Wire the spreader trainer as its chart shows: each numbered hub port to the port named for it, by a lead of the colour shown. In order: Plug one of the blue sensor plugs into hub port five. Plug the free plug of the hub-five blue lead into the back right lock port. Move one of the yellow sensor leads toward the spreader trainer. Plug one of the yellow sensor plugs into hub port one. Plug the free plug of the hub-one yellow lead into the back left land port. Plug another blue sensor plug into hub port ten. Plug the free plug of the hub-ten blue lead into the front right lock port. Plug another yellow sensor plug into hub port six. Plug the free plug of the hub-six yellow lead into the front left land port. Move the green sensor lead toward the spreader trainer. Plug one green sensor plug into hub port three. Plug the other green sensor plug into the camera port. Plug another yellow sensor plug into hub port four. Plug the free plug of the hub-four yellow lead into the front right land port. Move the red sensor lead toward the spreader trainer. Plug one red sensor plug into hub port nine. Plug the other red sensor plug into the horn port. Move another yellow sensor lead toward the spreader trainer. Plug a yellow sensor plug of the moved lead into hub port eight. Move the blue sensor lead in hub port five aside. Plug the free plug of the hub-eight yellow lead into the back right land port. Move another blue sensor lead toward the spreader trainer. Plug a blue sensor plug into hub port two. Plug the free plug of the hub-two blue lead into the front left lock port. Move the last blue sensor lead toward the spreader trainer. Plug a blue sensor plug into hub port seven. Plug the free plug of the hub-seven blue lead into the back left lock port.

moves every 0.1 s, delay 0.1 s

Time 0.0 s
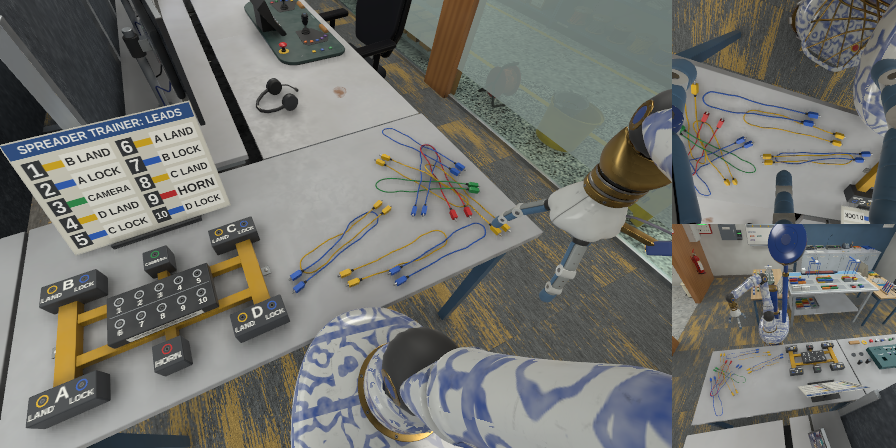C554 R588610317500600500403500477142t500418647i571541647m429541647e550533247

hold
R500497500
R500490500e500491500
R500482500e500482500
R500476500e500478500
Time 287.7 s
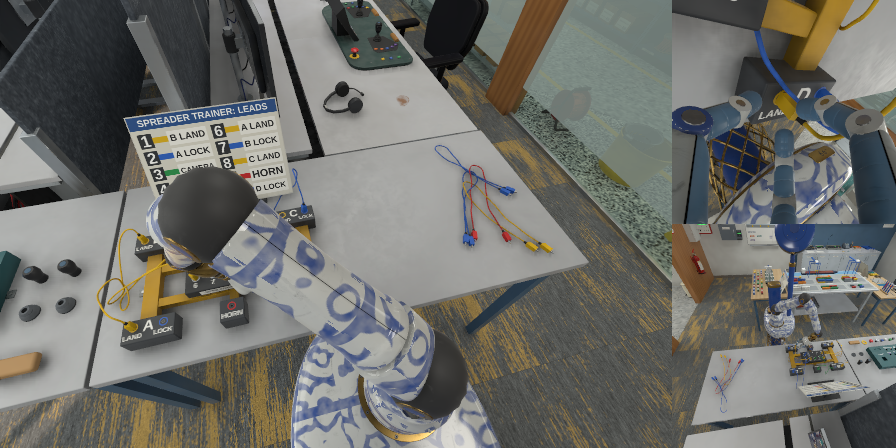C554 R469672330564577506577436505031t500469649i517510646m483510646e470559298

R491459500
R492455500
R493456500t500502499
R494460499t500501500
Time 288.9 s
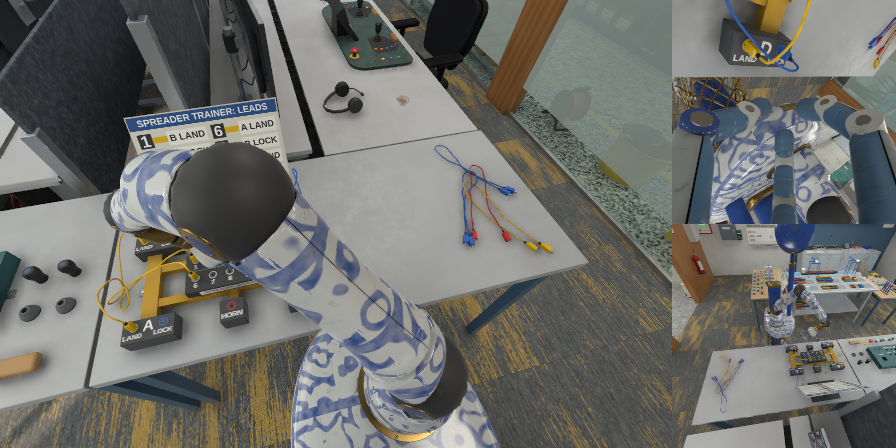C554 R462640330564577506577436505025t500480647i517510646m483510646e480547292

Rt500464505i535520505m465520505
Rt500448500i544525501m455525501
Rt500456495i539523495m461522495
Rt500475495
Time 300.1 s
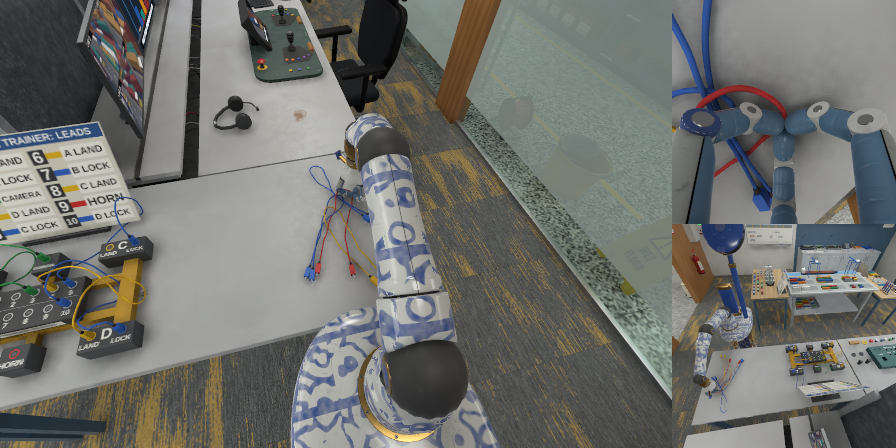C554 R517694422500600500600500509001t500492633i508505633m492504633e521588353

Rm513493490
R500501500
R500497500
R500492500
R500489499
R500487499
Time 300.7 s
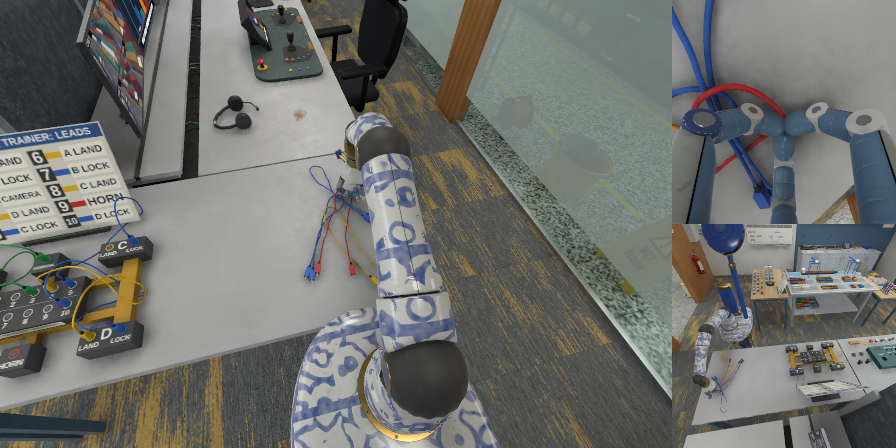C554 R517693421500600500600500509001t500492633i507505633m492504633e521587352

R500483500
R500480500
R500479500
R500482500
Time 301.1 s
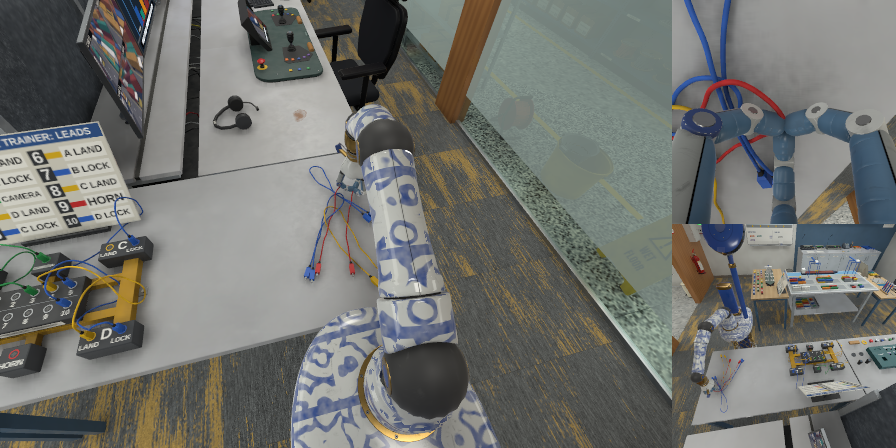C554 R517686421500600500600500509000t500492633i507504633m492504633e521583351

R500490500
hold
hold
hold
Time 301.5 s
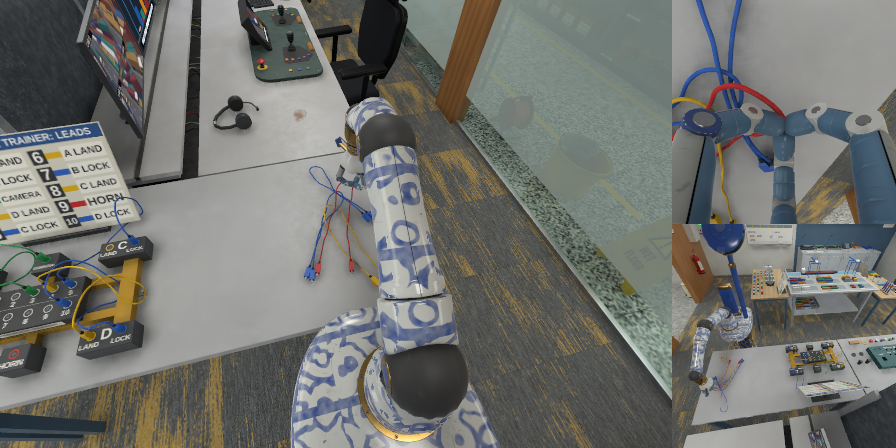C554 R517681421500600500600500509000t500492633i507504633m492504633e521580350

hold
R499488496501502502500t500510493i488492490m513492490
R498476491502504504500i487492489m514492489
R497464486503506506500
R495458483502507507500
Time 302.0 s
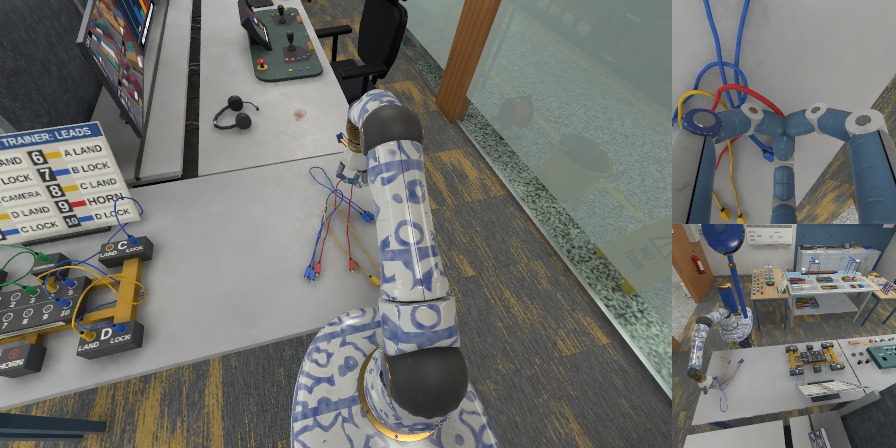C554 R516675419496600502600504505000t500492633i507504633m493504633e522574347

R495453482502508508500
R495452481502508508500
R496452482502508508500e513464470
R496451484502508509500
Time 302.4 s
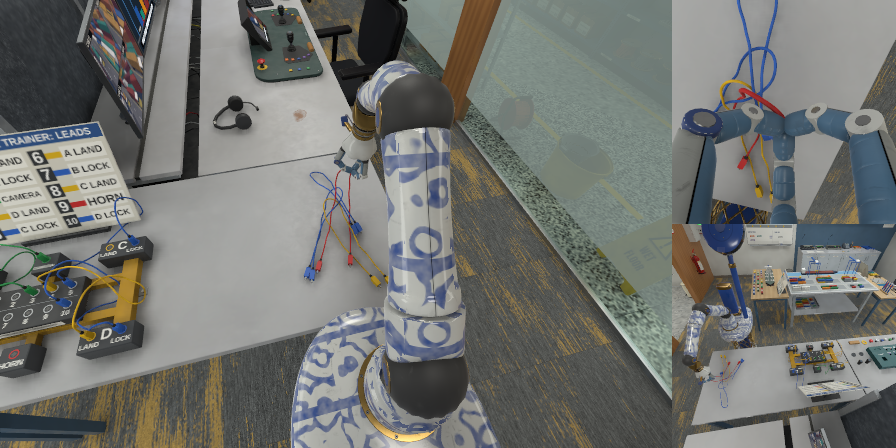C554 R513655411486599508599515494000t500493633i507504633m493504633e525557336

R497451486502508509500
R496451487502508509500t500510492
R497450489501508509500
R498449490501507509500
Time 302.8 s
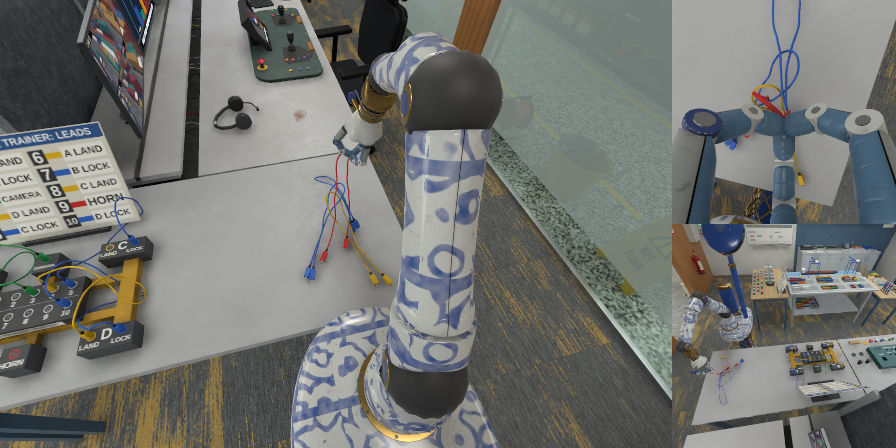C554 R512634405475596515595528483000t500493633i507504633m493504633e530544323

R498450491501507509500
R498450492501508509500
R499450493500507510500
R499450494500507510500
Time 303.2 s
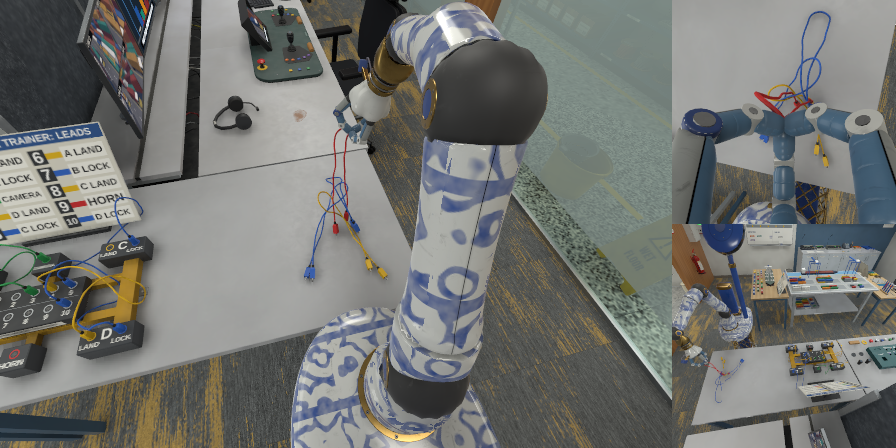C554 R510612401465591520588540473000t500493633i507504633m493504633e532537311

R499450494500507509500
R499450494500506509500
R499453495500506509500
R500458496500506509500
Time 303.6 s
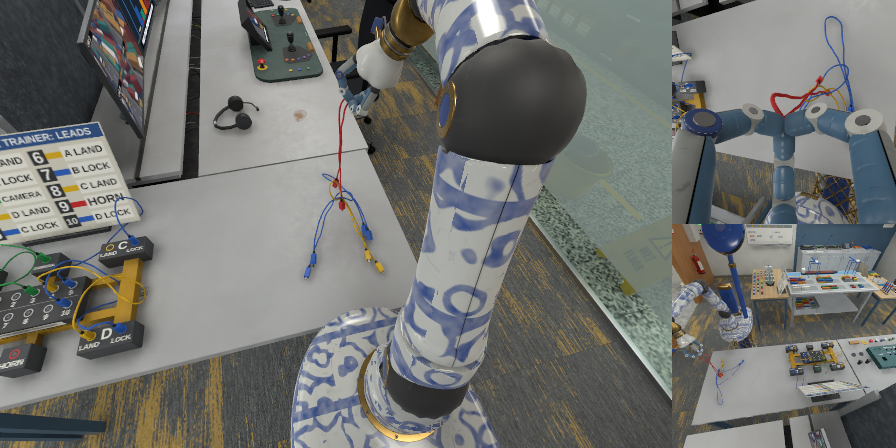C554 R510591399455586525578551465000t500493633i507504633m493504633e533533303

R499466496500504507500
R499476497500503505500t500511492
R500487499
hold
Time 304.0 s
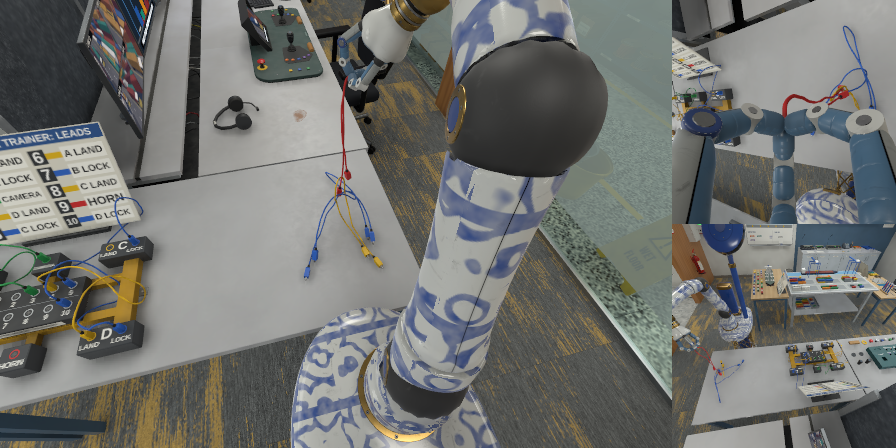C554 R509578398449581528571558461000t500492634i507505633m493504633e533532299

R500500500500500501500
hold
hold
hold
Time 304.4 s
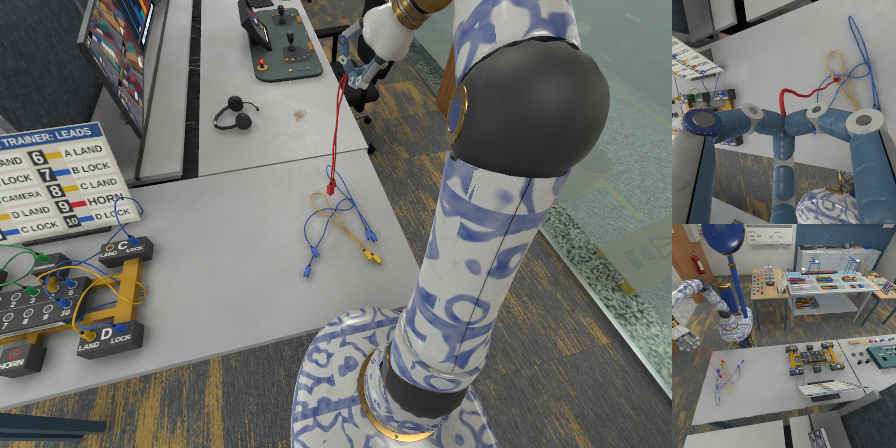C554 R509577397449581528571559460000t500492634i507505633m493504633e533532299

hold
hold
hold
hold
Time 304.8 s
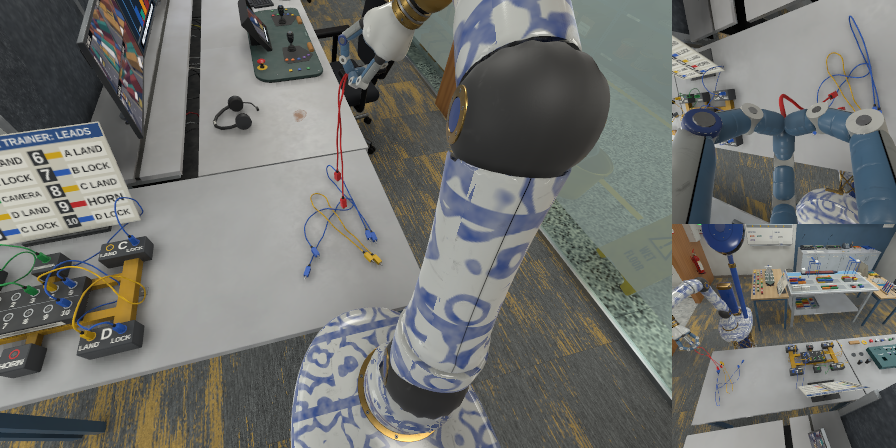C554 R509577397449581528571559460000t500492634i507505633m493504633e533532299

hold
hold
hold
hold
